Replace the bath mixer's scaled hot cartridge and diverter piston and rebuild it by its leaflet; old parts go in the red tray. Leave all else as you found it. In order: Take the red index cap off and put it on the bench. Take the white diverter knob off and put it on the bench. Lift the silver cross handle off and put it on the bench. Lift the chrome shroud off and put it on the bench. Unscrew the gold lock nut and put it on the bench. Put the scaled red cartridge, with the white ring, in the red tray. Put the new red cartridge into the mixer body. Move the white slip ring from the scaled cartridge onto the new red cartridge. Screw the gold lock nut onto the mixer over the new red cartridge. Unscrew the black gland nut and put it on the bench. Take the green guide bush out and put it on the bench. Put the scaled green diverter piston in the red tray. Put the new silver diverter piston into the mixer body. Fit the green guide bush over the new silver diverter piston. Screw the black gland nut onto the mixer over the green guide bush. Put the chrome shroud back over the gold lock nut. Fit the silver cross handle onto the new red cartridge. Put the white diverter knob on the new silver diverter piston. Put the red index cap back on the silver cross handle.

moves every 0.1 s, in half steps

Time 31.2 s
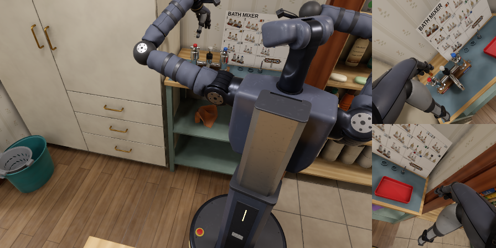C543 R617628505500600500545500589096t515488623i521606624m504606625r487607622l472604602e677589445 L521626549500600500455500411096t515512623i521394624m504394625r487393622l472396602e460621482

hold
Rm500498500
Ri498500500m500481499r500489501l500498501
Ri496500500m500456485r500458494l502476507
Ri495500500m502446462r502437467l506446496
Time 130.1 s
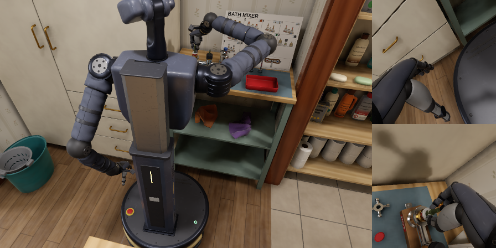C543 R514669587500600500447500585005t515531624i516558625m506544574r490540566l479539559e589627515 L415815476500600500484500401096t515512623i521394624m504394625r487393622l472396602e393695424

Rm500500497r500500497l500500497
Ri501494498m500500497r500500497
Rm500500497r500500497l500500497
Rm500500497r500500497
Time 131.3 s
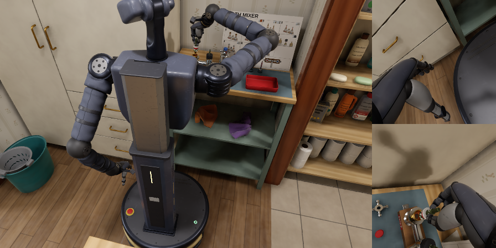C543 R516658586499600500446499584003t515533624i516558625m507544565r490541558l479541553e589622514 L415815476500600500484500401096t515512623i521394624m504394625r487393622l472396602e393695424

R555480455500484500500
R574504442500478500500
R583520435498476499500
R583522433498476499500
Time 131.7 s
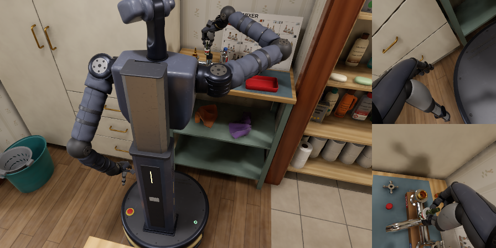C543 R532659574500600500433500575003t515533624i516558625m507544565r490541558l479541553e600626501 L415815476500600500484500401096t515512623i521394624m504394625r487393622l472396602e393695424

R583522435500474500500
R585522440500474500500e539522414
R590524444498474499500e528514421
R593524449498474499500
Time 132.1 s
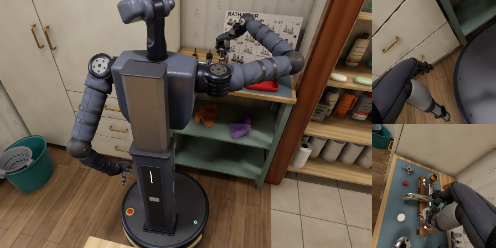C543 R551664561500600501420500561003t515533624i516558625m507544565r490541558l479541553e609631483 L415815476500600500484500401096t515512623i521394624m504394625r487393622l472396602e393695424

R595522454498474499500
R598522459498474499500
R600526466498474499500
R601524470500474500500
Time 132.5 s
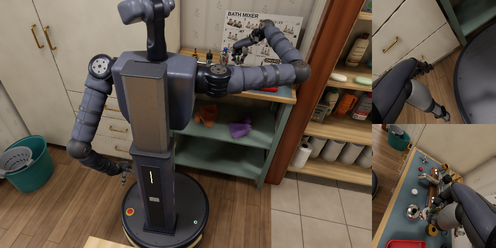C543 R573669553500600500410499544003t515533624i516558625m507544565r490541558l479541553e612634471 L415815476500600500484500401096t515512623i521394624m504394625r487393622l472396602e393695423

R601524475500472500500
R601524477500472500500e500500494
R595524481498474499500e499498504
R582526483498478499500
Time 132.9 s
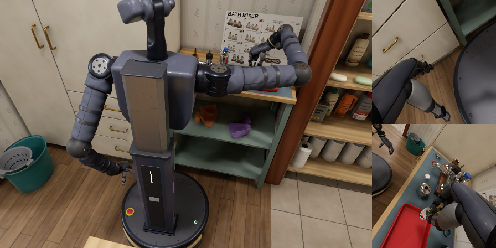C543 R592673549499600501404499528003t515533624i516558625m507544565r490541558l479541553e612635468 L415815476500600500484500401096t515512623i521394624m504394625r487393622l472396602e393695424

R552530490499486497500
R525528496
R507518498
hold
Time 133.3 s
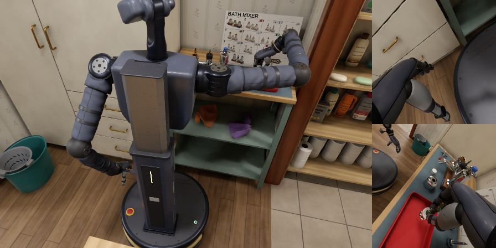C543 R599679547500600500402500522003t515533624i516558625m507544565r490541558l479541553e612636469 L415815476500600500484500401096t515512623i521394624m504394625r487393622l472396602e393695424

hold
Rt502507498i501495498r500501499
R500500500
R500510500
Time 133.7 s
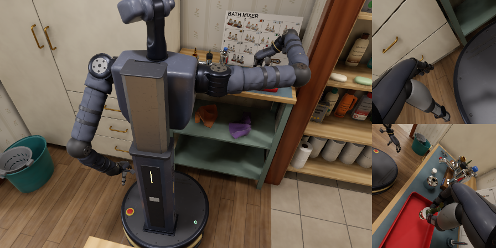C543 R599679548500600500402500522002t516534624i516558625m507544565r490542557l479541553e612636469 L415815476500600500484500401096t515512623i521394624m504394625r487393622l472396602e393695424

R498524499
R498534499
R500536500
R500530500
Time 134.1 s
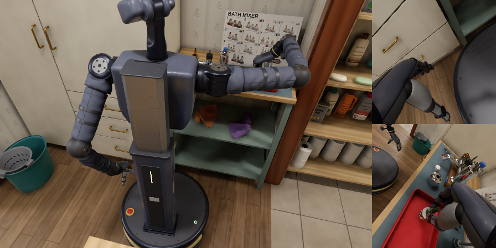C543 R599687547500600500403500522002t516534624i516558625m507544565r490542557l479541553e612638469 L415815476500600500484500401096t515512623i521394624m504394625r487393622l472396602e393695424

R500520500
hold
hold
R500500500
Rt500506499
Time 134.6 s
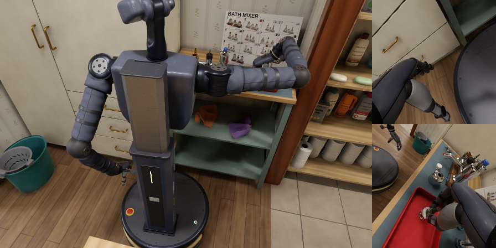C543 R599689547500600500402500522002t516534624i516558625m507544565r490542557l479541553e612638469 L415815476500600500484500401096t515512623i521394624m504394625r487393622l472396602e393695424

Rt499504499i500496499
Rt500502500i500499500
Rt500499500i500501500
Rt500498500i500502500
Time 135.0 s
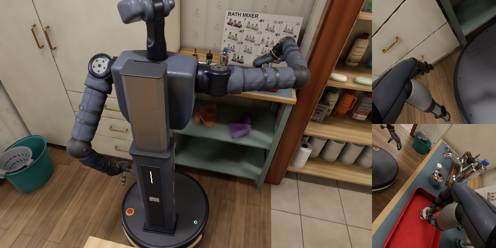C543 R599688547500600500403500522004t516532624i516560625m507544565r490542557l479541553e612638469 L415815476500600500484500401096t515512623i521394624m504394625r487393622l472396602e393695424

Rt500497500i500503500
Rt501496500i500504500
Rt500496500i499505500m500499504r500499504l500500502
Rt499497500i499504500m500499505
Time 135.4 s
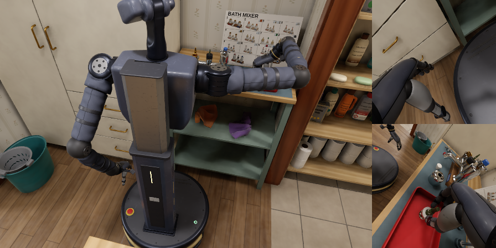C543 R599689547500600500403500522010t516529624i516564625m507544566r490542558l478541553e612638469 L415815476500600500484500401096t515512623i521394624m504394625r487393622l472396602e393695424

Rt499498500i499503500l501497503
Rm500500502r500500502l501498503
R500498500m500500502r500500502l501499503
R500488500m500500502l500500502
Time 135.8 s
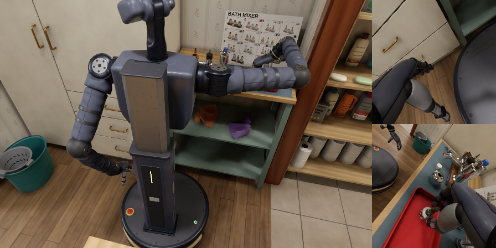C543 R599689547500600500402500522013t515527624i515567625m507543570r490541562l479539557e612638469 L415815476500600500484500401096t515512623i521394624m504394625r487393622l472396602e393695424

R500474500m500500502r499500502l500500502
R498450499m500500502
R498428499m500500502r500500502
R494410504m499500502
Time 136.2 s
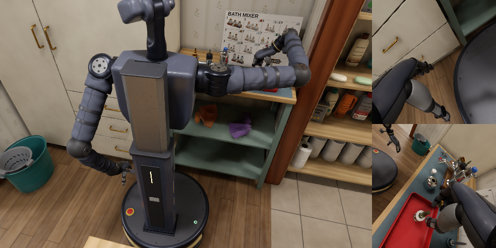C543 R599676547500600500403500522013t515527624i515567625m507543573r490541565l479539559e612637469 L415815476500600500484500401096t515512623i521394624m504394625r487393622l472396602e393695424

R487402513m499501502r500499501e496476524
R469412530499508502500r500499501e494474532
R451430547499516502500m500501501
R436458561498522499500
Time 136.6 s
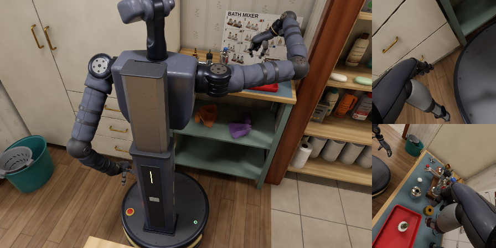C543 R593660553499600500404499528013t515527624i515567625m506543574r490540566l479539559e611632475 L415815476500600500484500401096t515512623i521394624m504394625r487393622l472396602e393695424

R427480568500526500500
R422494571500526500500
R422498571500526500500
R422500571502526501500e483488551
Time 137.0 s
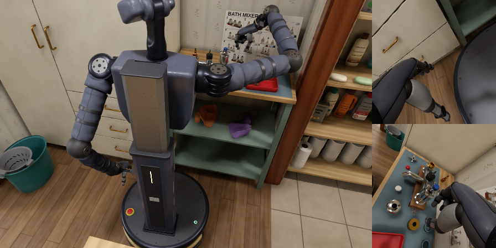C543 R574657570500600499412500548013t515527624i515567625m506544574r490540566l479539559e608631486 L415815476500600500484500401096t515512623i521394624m504394625r487393622l472396602e393695424

R423500571503526499500e480484548
R423500571503526499500
R423500571502526501500
R423498573502526501500
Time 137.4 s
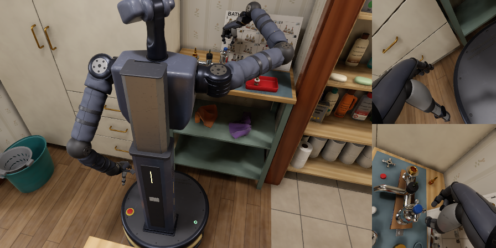C543 R557657585500600500423500564013t515527624i515567625m506544574r490540566l479539559e602628498 L415815476500600500484500401096t515512623i521394624m504394625r487393622l472396602e393695424

R423500573500526500500
R423500573500526500500e453478565
R423500571503526499500
R423500571503526499500
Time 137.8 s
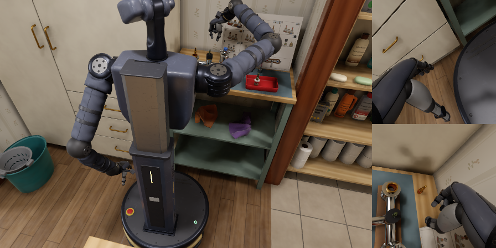C543 R542657598500600499435500576013t515527624i515567625m506544574r490540566l479539559e592624511 L415815476500600500484500401096t515512623i521394624m504394625r487393622l472396602e393695424

R423502571502526501500
R423504573502526501500
R426510570501526498500
R435530563501524498500e432496547
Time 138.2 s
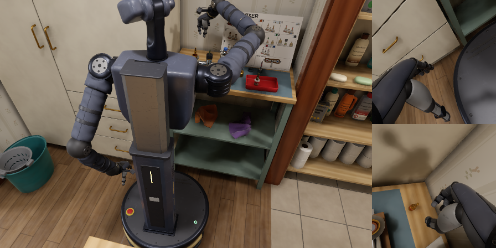C543 R525658613499600499450500587013t515527624i515567625m506544574r490540566l479539559e577622525 L415815476500600500484500401096t515512623i521394624m504394625r487393622l472396602e393695424

R447552552503522499500e443508538
R465570535e464524526
R483578520e482536517
R495564509e496530507
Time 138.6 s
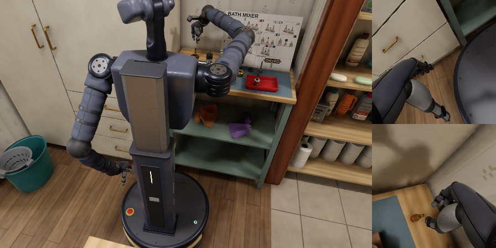C543 R516673621500600500459500591013t515527624i515567625m506544574r490540566l479539559e568626531 L415815476500600500484500401096t515512623i521394624m504394625r487393622l472396602e393695424

R499542502e502518501
R500520500
hold
hold
hold
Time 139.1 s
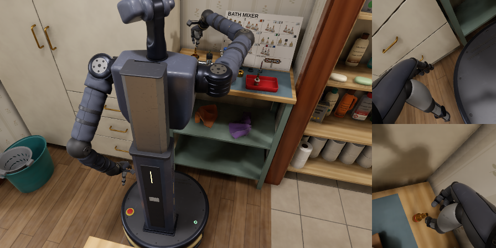C543 R516677622500600500459500591013t515527624i515567625m506544574r490540566l479539559e568628531 L415815476500600500484500401096t515512623i521394624m504394625r487393622l472396602e393695424

R503512499
R503526499500502500500
R501544498
R500554500
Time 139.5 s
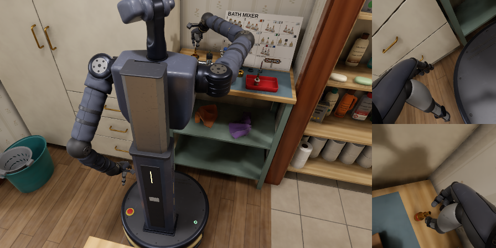C543 R517682621500600500460500591013t515527624i515567625m506544574r490540566l479539559e568631531 L415815476500600500484500401096t515512623i521394624m504394625r487393622l472396602e393695424

R500548500
R500530500
R501514498
hold
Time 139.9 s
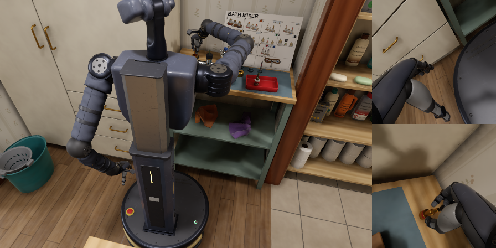C543 R517689621500600500460500591013t515527624i515567625m506544574r490540566l479539559e568635531 L415815476500600500484500401096t515512623i521394624m504394625r487393622l472396602e393695424

R500500500
Rt500504500i500497500
Rt500505500i500496500
Rt500505500i500496500
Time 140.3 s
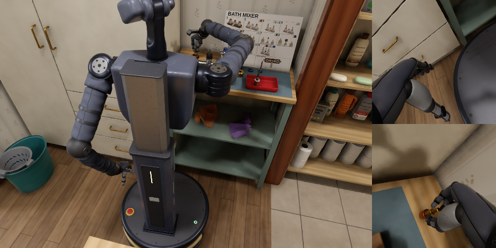C543 R517690621500600500460500591009t515530624i515565625m506544574r490540566l479539559e568635531 L415815476500600500484500401096t515512623i521394624m504394625r487393622l472396602e393695424

Rt500504500i500496500
Rt500504500i500496500
Rt500505500i501496500
Rt500505500i501496500
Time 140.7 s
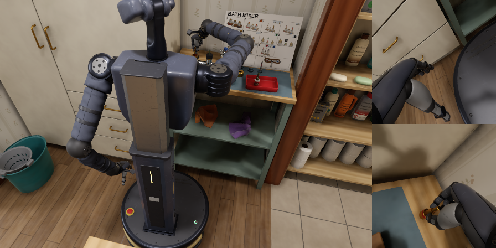C543 R517689621500600500460500591003t515534625i516561626m506544574r490540566l479539559e568635531 L415815476500600500484500401096t515512623i521394624m504394625r487393622l472396602e393695424

Rt500502499i500499499
Rt500505498i500494498m500500498r500500499l500501499
Rt501507497i501493497m500500497r500500497l501500497
Ri501493498m500500497l501500497
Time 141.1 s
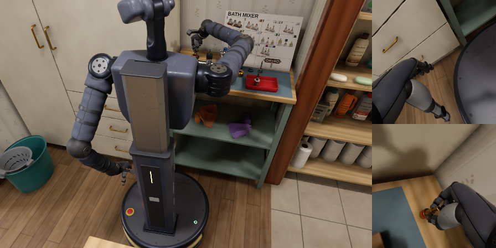C543 R517690621500600500460500591002t515535624i516559625m506544572r490540564l479539557e568635531 L415815476500600500484500401096t515512623i521394624m504394625r487393622l472396602e393695424

Rm500500497r500500497l501500497
Rm500500497r500500497
Rt500507498m500500497r500500497l500501498
hold
